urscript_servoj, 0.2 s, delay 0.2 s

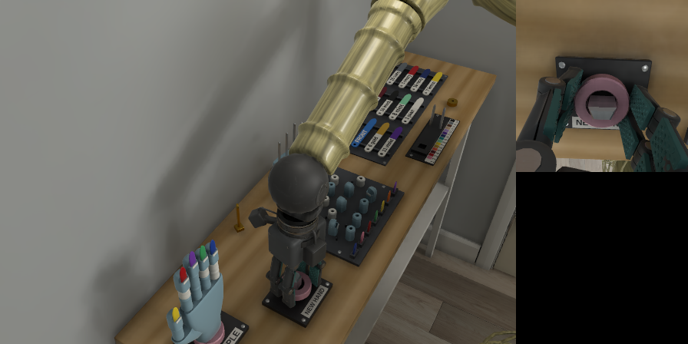R joints 113 -13 72 96 -68 -66 103, 477 376 31, -1 1 -100, -3 -100 -1, 52. Torso joints 498. Camera 107 793 791, 55 -50 -67, -70 -72 -3
servoj([1.9763, -0.2319, 1.2626, 1.6790, -1.1791, -1.1463, 1.7902])
rq_move(138)
set_torso([0.498])

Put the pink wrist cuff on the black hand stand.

servoj([1.9687, -0.2360, 1.2512, 1.6801, -1.1880, -1.1348, 1.7939])
rq_move(160)
